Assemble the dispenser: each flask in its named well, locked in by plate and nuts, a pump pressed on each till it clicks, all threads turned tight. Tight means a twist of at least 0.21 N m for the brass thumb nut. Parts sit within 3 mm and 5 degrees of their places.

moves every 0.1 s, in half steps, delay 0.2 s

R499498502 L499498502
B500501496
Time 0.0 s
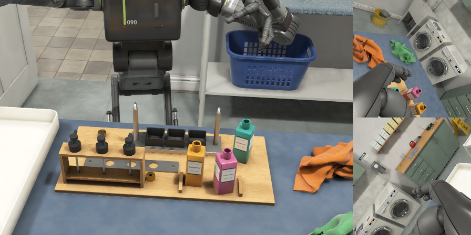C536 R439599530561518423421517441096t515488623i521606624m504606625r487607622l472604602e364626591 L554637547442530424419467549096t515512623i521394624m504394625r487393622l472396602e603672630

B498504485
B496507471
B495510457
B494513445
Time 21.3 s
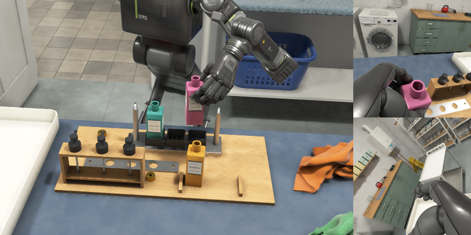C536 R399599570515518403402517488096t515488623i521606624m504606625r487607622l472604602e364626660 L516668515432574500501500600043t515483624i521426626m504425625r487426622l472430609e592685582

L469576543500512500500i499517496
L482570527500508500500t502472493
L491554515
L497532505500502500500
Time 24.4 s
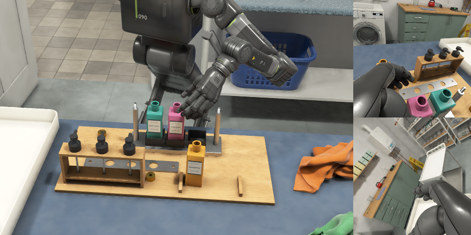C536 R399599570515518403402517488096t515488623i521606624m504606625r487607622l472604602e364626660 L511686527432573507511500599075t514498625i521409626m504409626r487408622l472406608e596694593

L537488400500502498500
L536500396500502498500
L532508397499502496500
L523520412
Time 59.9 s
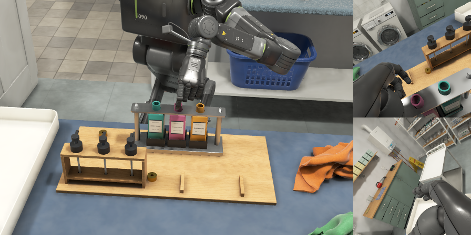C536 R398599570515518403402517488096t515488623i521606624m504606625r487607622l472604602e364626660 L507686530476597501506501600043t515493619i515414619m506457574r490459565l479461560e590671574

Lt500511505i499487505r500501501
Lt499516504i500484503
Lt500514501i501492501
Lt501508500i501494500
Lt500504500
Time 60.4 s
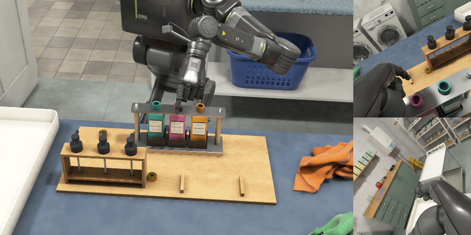C536 R398599570515518403402517488096t515488623i521606624m504606625r487607622l472604602e364626660 L507686530476597501506501600067t515508624i515397624m506457574r490460566l479461560e590671574

hold
hold
hold
L492486502t500491502i500510502
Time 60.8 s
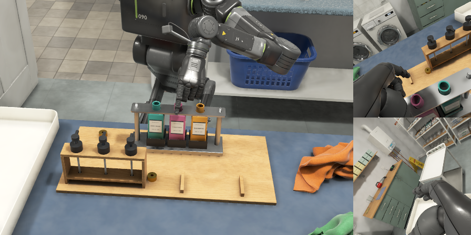C536 R398599570515518403402517488096t515488623i521606624m504606625r487607622l472604602e364626660 L507686530476597501506501600072t515512623i515395624m506457574r490460566l479461560e590671574

L481476505500502500500t500486502i500515502
L453474510499504496500t500483501i500517501
L429480513499506494500t500488500i500513500
L406492519498510492500t500490500i500505500
L398502519498512490500t500494500i500505500e402500452
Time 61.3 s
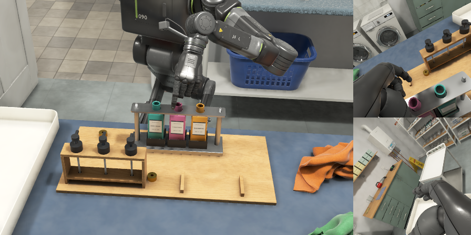C536 R399599570515518403402517488096t515488623i521606624m504606625r487607622l472604602e364626660 L501682531477597501508501600048t515497625i515411625m506457574r490460566l479461560e580672568

L394514520497514488500t500494500i500505500
L396522522497514488500t500487499i500514499m500500498r500500498l500500498
L398532521500514490500t500498500i500503500m501500500r499500500l501500500
L402538520498512490500t500502500i500497500m500500501r500500501
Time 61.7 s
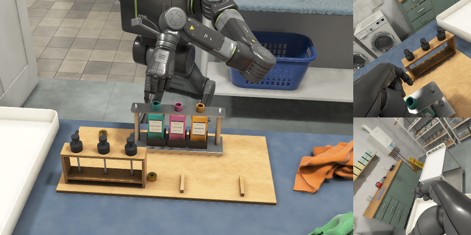C536 R398599570515518403402517488096t515488623i521606624m504606625r487607622l472604602e364626660 L483683534483599501516501599037t515489624i516417625m506457574r490460566l479461560e565672561

L406550519498514490500t500506500m500500501l500500501
L412558520498514490500
L424568517498514490500e437518503
L437572513498512490500e450520506
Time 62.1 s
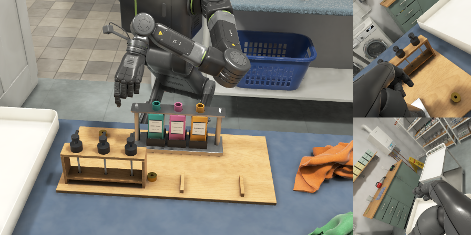C536 R398599570515518403402517488096t515488623i521606624m504606625r487607622l472604602e364626660 L460693539493600502527501596035t515488624i515419625m506457574r490460566l479461560e542676558

L455576509498510492500e466526511
L471574507499508494500e478530512
L486558503e492524510
L495542503
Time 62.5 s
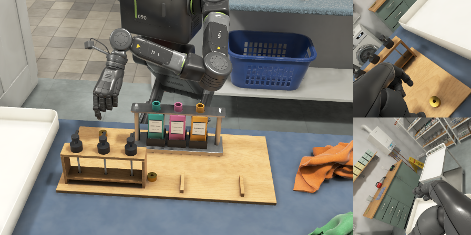C536 R398599570515518403402517488096t515488623i521606624m504606625r487607622l472604602e364626660 L449706541499600501534499594036t515488624i515418625m506456574r490460566l478461560e534679560

L500518502
L502506501500502500500
hold
hold
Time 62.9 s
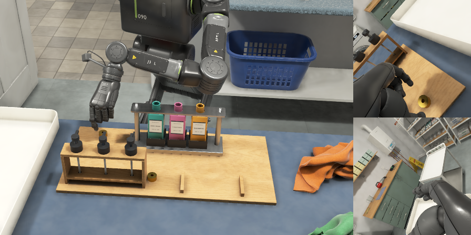C536 R398599570515518403402517488096t515488623i521606624m504606625r487607622l472604602e364626660 L446716541500600501535499594036t515488624i515418625m506456574r490460566l478461560e533683561

hold
hold
hold
L504496501
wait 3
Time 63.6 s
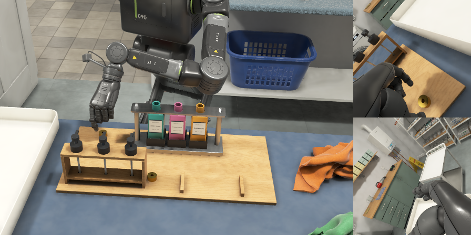C536 R398599570515518403402517488096t515488623i521606624m504606625r487607622l472604602e364626660 L447716541500600500536499593036t515488624i515418625m506456574r490460566l478461560e534683561

L502520501498498500500t500493500i500506500
L502540501t500488500i500511500
L502546501t500487500i500512500
L504534499500498502500t500490500i500511500
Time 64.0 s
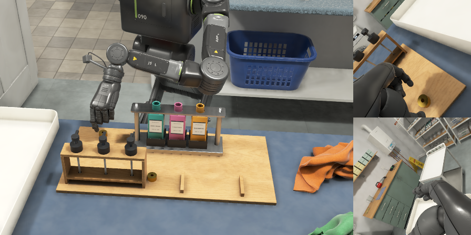C536 R398599570515518403402517488096t515488623i521606624m504606625r487607622l472604602e364626660 L447718541500600500535500594032t515485624i515421625m506456574r490460566l478461560e534683561

L504524501t500491500i500511500
L502516501t500501500i500501500
Lt500497499i500505499m500500499r500500498l500500499
Lt501492498i501509497m500500497r500500497l501500497
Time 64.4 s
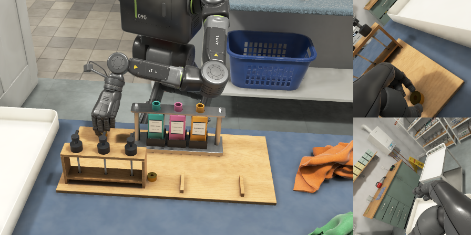C536 R398599570515518403402517488096t515488623i521606624m504606625r487607622l472604602e364626660 L447725541500600500535500594013t515473624i515433626m506457574r490460566l478461560e535688563

L502498501t501490497i501510497
Lt501489497i502511497m500500497r500500497l501499497
Li501510498m500500497r500500497l501500498
Lt500490498m500500497l500500498
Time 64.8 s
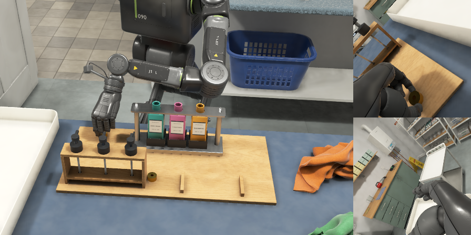C536 R398599570515518403402517488096t515488623i521606624m504606625r487607622l472604602e364626660 L447726541500600500535500594012t515473624i515435625m506456572r490460563l479461557e535688563

Lm500500497r500500497l500500498
Lm500500497l500500498
hold
Lm500500497r500499497l500499498
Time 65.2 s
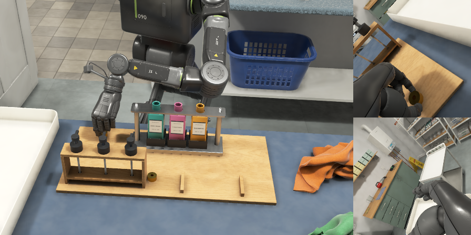C536 R398599570515518403402517488096t515488623i521606624m504606625r487607622l472604602e364626660 L447726541500600500535500594012t515473624i515435625m507456568r491460560l479460554e535688563

hold
L502490501
L502476501i502510497m500499498r499499499l500499499
L506456500500496500500
L510438498500488500500e493470487
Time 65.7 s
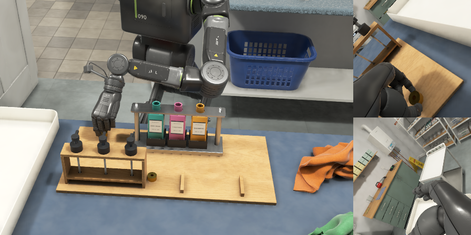C536 R398599570515518403402517488096t515488623i521606624m504606625r487607622l472604602e364626660 L447725541500600500535500594012t515473624i515435625m507456564r491459557l479459552e535687563

L519424495498478500500r500498499
L529414493498470500500
L539412490498464500500
L545416489500462500500e495460487
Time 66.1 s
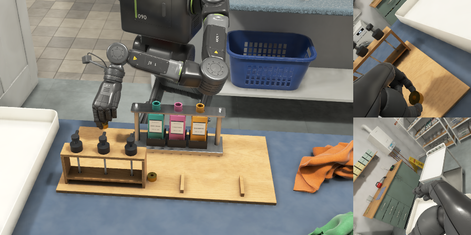C536 R398599570515518403402517488096t515488623i521606624m504606625r487607622l472604602e364626660 L449715541500600500527501596013t515473624i516435625m507455563r490458556l478458551e534683561

L552418485500462500500e507438480
L557422482498462500500e519416477
L561426481498462500500e528410481
L564432482498462500500e536404487
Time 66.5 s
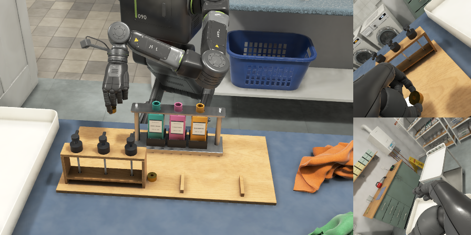C536 R398599570515518403402517488096t515488623i521606624m504606625r487607622l472604602e364627660 L458696537499600498498502600013t515473624i516435625m507455563r490457556l478458551e535670557

L564446482500466500500e537414493
L558466484500474500500e541436498
L542490487500484500500e531464501
L527508491500490500500e521478501
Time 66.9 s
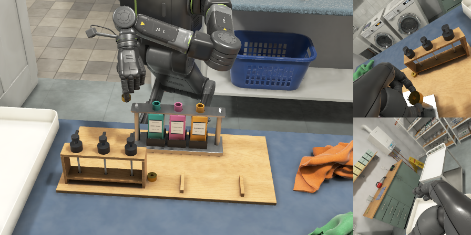C536 R398599570515518403402517488096t515488623i521606624m504606625r487607622l472604602e364626660 L469685534499600497475503597013t515473624i516435625m507455563r490457556l478458551e540656555

L514516497e513486501
hold
L503500503
hold
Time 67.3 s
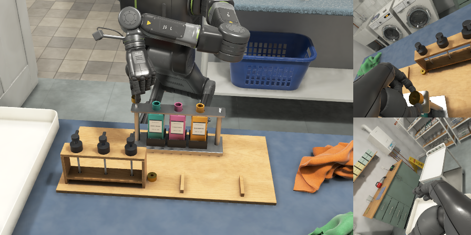C536 R398599570515518403402517488096t515488623i521606624m504606625r487607622l472604602e364627660 L475685531499600497467503594013t515473624i516435625m507455563r490457556l478458551e545650555

L502498501
hold
L502502500
L502508501e498494500
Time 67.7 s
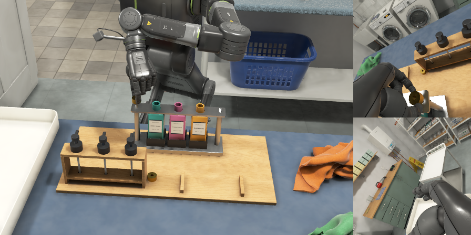C536 R398599570515518403402517488096t515488623i521606624m504606625r487607622l472604602e364626660 L476686531499600497467503594013t515473624i516435625m507455563r490457556l478458551e546650555

L502512501e504488501
L500512502e504486501
L502512501e504490501
L502510501500504500500e504490501
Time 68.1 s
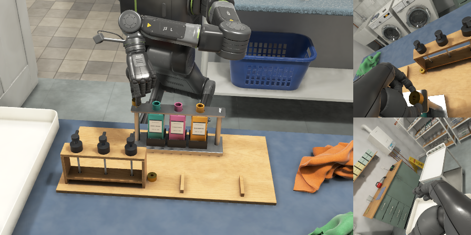C536 R398599570515518403402517488096t515488623i521606624m504606625r487607622l472604602e364626660 L476688531499600497467503594013t515473624i516435625m507455563r490457556l478458551e546649555

L502504501500530498500e530480505
L502502501500560498500
L502500501500576498500
L502500501500578498500
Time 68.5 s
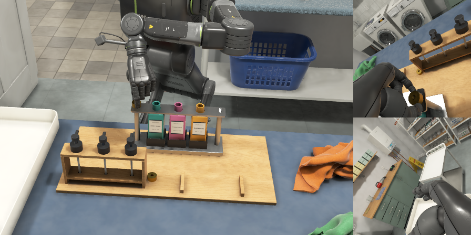C536 R398599570515518403402517488096t515488623i521606624m504606625r487607622l472604602e364626660 L475689531500600497480503598012t515472624i516435625m507455563r490457556l478458551e549646556

L502500501500580498500
L502500501500574498500
L502498501500548500500
hold
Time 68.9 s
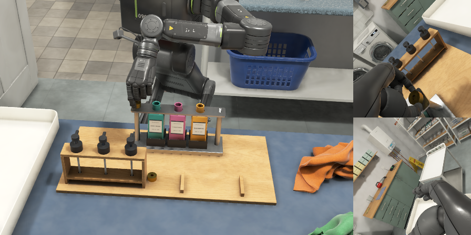C536 R398599570515518403402517488096t515488623i521606624m504606625r487607622l472604602e364626660 L476690531500600497539503592012t516472624i516436625m507455563r490457556l478458551e565648559

hold
hold
hold
hold
L501500504
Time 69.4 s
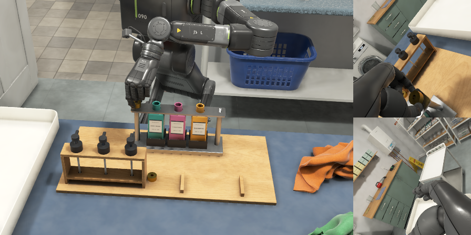C536 R398599570515518403402517488096t515488623i521606624m504606625r487607622l472604602e364626660 L476690531499600497547503588012t516472624i516436625m507455563r490457556l478458551e567648560

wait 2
Lt500495499i501505499
Lt500501500i500501500
L502502508504502499500i500499500
L501504514506502499500t500502500i500499500
L494504532t500503500i500499500
L486500551502500500500t500504500i500500499
L491498562t500509500i501496499m500501504r500502504l500501501
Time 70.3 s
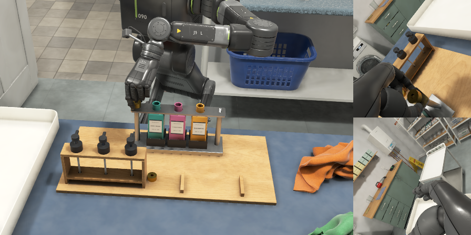C536 R398599570515518403402517488096t515488623i521606624m504606625r487607622l472604602e364626660 L476690532500600499548501588015t516473624i515431626m507455563r490457556l478458551e567648560

L506496558t500513500i501491499m500502507r500501503l500502505
L521496542t499516500i500484500m500502507r500502507l500501504
L530498528m500500506l500501503
L537498507m500499504r500500504l500500502
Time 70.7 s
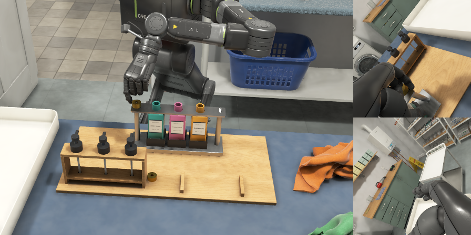C536 R398599570515518403402517488096t515488623i521606624m504606625r487607622l472604602e364626660 L475691544500600500548500588030t516484624i516421625m507457568r490458559l478460554e567648560

L539498490t500503500m500499503r500500502
L534498477r500500502l501500502
L527498469
L514500466i498496500r500500502l501500502
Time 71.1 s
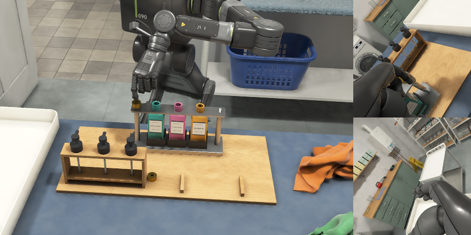C536 R398599570515518403402517488096t515488623i521606624m504606625r487607622l472604602e364626660 L481691545500600500548500588043t515493624i516414625m507456573r490459564l478460557e572649562

L500500467i497492500m500500501
L487500472i498489500
L479500481i499488499l500501501
L472500495i501490499
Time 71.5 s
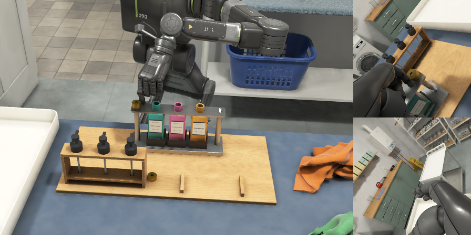C536 R399599570515518403402517488096t515488623i521606624m504606625r487607622l472604602e364626660 L485690540500600500548500588041t515494624i515420626m507456574r490459566l479460559e575650563

L469498510i501493499e472492488
L471498524i502498500e475490490
L477496532i503502501
L488496536i504507501
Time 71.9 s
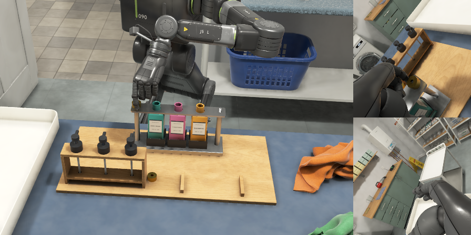C536 R398599569515518403402517488096t515488623i521606624m504606625r487607622l472604602e364626660 L480691538500600500547500588049t515494624i512404624m507456574r490459566l479461560e570649561

L498498535i503511502
L509498529i501513502
L517498518i499512501
L523498502i499504500
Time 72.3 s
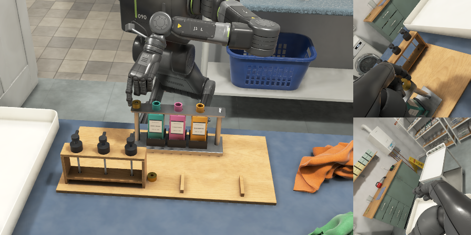C536 R398599570515518403402517488096t515488623i521606624m504606625r487607622l472604602e364626660 L477691544500600500548500588047t515494624i517408625m507456574r490459566l479461560e569648560

L525500492i499500500
L524500482i499498500
L520498474i499496500
L513500468i498494499
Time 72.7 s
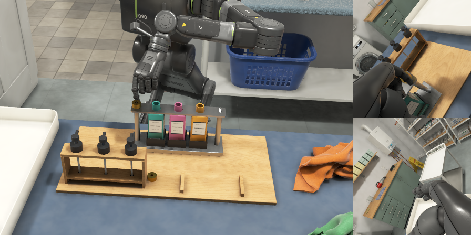C536 R398599570515518403402517488096t515488623i521606624m504606625r487607622l472604602e364626660 L481691545500600500548500588043t515494624i516416626m507456574r490459566l479461560e573649562

L502500467i498490499
L489500472i498487499
L479500481i499485499
L472500497i500488499
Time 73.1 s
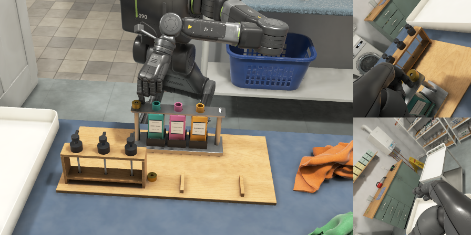C536 R399599570515518403402517488096t515488623i521606624m504606625r487607622l472604602e364626660 L485690539500600500548500588041t515494624i514420625m507456574r490459566l479461560e575649563

L469498510i502493499
L473498523i502499500
L479496530i502503501
L492498533i502507502e489490497
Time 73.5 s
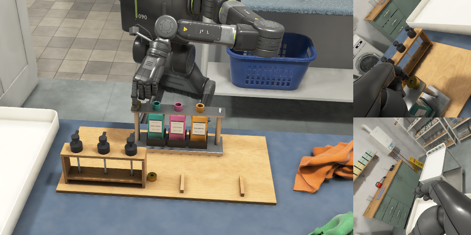C536 R398599569515518403402517488096t515488623i521606624m504606625r487607622l472604602e364626660 L479691538500600500548500588049t515494624i513403624m507456574r490459566l479461560e570649561

L501498531i501510502
L513498526i500511501
L518498516i499509501
L524498504i499504500
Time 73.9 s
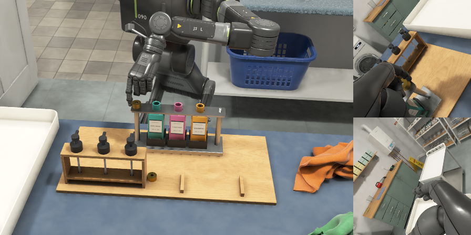C536 R398599570515518403402517488096t515488623i521606624m504606625r487607622l472604602e364626660 L477691543500600500548500588048t515494624i516406625m507456574r490459566l479461560e569648560

L525498494i499500500
L524498482
L520498474
L513498468i499495499
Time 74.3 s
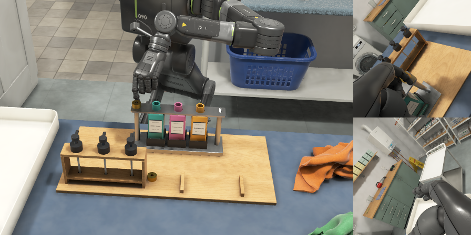C536 R398599570515518403402517488096t515488623i521606624m504606625r487607622l472604602e364626660 L482691545500600500548500588043t515494624i516416626m507456574r490459566l479461560e574649562

L502500467i498491499
L489500472i499489499
L479500481i499486500
L472500495i500488499
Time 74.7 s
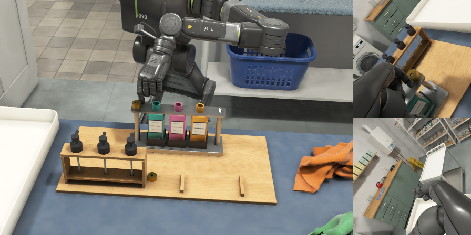C536 R399599570515518403402517488096t515488623i521606624m504606625r487607622l472604602e364626660 L484690539500600500548500588041t515494624i514420625m507456574r490459566l479461560e575649563

L469498510i502492500
L471498524i503498500
L479496532i502502501
L490498535i502507501
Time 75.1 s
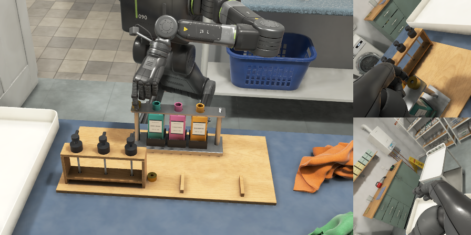C536 R398599569515518403402517488096t515488623i521606624m504606625r487607622l472604602e364626660 L479691538500600500547500588049t515494624i514404624m507456574r490459566l479461560e570649561

L503498530i501509501
L512498524i500511501
L518498516i499511501
L522498505
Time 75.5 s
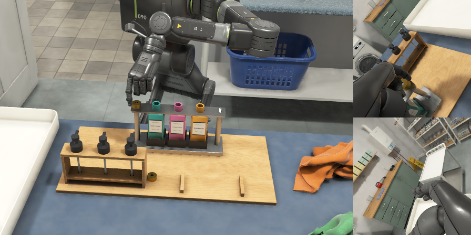C536 R398599570515518403402517488096t515488623i521606624m504606625r487607622l472604602e364626660 L477691544500600500548500588047t515494624i516408625m507456574r490459566l479461560e569649560

L525500494
L524498482i499499500e521492511
L520498474i499497500e521496509
L513498470i498494500e512498505
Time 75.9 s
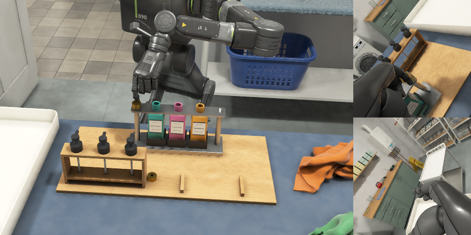C536 R398599570515518403402517488096t515488623i521606624m504606625r487607622l472604602e364626660 L481691545500600500548500588043t515494624i516416626m507456574r490459566l479461560e572649562

L502500468i498491499
L491500471i498488499
L478500479i499486499
L465498484i501488499
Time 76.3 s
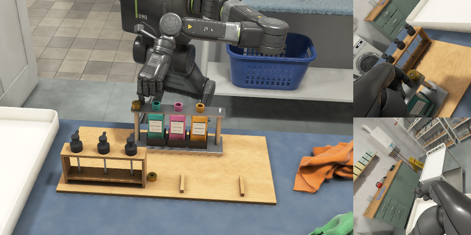C536 R399599570515518403402517488096t515488623i521606624m504606625r487607622l472604602e364626660 L484690540500600500548500588040t515494624i515421626m507456574r490459566l479461560e575649563

L459498485i502493499
L469498493i502499500
Li501504501
Li500506501
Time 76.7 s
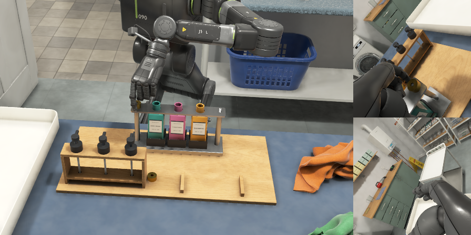C536 R398599569515518403402517488096t515488623i521606624m504606625r487607622l472604602e364626660 L478691535500600500548500588048t515494624i515406624m507456574r490459566l479461560e569649560

hold
hold
hold
hold
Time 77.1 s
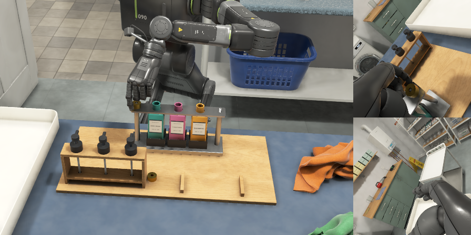C536 R398599570515518403402517488096t515488623i521606624m504606625r487607622l472604602e364626660 L477691535500600500548500588045t515494624i515412625m507456574r490459566l479461560e568649560

L500496500
hold
hold
hold
L508498515
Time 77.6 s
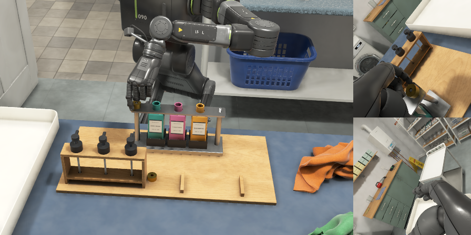C536 R398599570515518403402517488096t515488623i521606624m504606625r487607622l472604602e364626660 L477691535500600500548500588045t515494624i515412625m507456574r490459566l479461560e568649560

L513498526
L506498532
L496498532i500504500
L494498534500500500500i501509501
